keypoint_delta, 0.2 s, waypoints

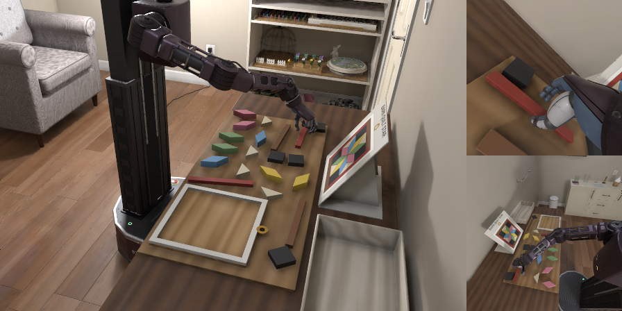R 305 788 1436, 0 100 0, 95 0 -32, 37, tips 13 14 104, 19 65 105, 5 64 105, -8 34 56, -18 33 50. Base. Camera 824, 2 54 84, 100 -3 0

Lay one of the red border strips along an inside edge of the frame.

R500506500496499502505499499t500500500i500500500m500500500r500500500l500500501 B500500500
